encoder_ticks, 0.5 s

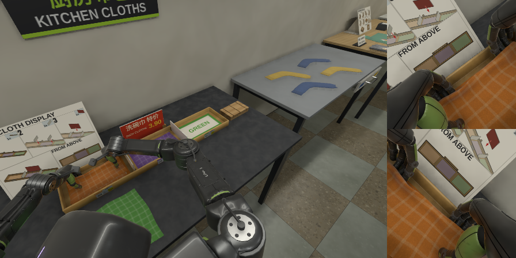R joints 81 18 -89 58 -122 50 -140, 693 -88 35, 6 1 -100, 98 18 6, 46, tips 15 16 124, 21 77 125, 4 77 126, -13 77 121, -28 79 110. L joints 80 19 -91 57 69 -40 38, 694 70 31, 5 -20 -98, -98 19 -9, 46, tips 15 -16 124, 21 -77 126, 4 -77 125, -13 -78 122, -28 -80 110. Torso joints 352. Base. Camera -14 -54 764, 60 -45 -66, -61 -79 -2
2967,2250,1035,2707,665,2618,458,46,15,16,124,21,77,125,4,77,126,-13,77,121,-28,79,110,2961,2268,1013,2693,2838,1593,2477,46,15,-16,124,21,-77,126,4,-77,125,-13,-78,122,-28,-80,110,352,0,0,2048

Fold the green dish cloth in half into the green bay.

3031,2295,1048,2813,692,2707,484,46,15,16,124,21,78,125,4,77,125,-13,77,121,-27,80,109,3039,2295,1014,2798,2812,1468,2524,46,15,-16,124,21,-77,126,4,-78,125,-12,-78,122,-28,-80,110,352,0,0,2048
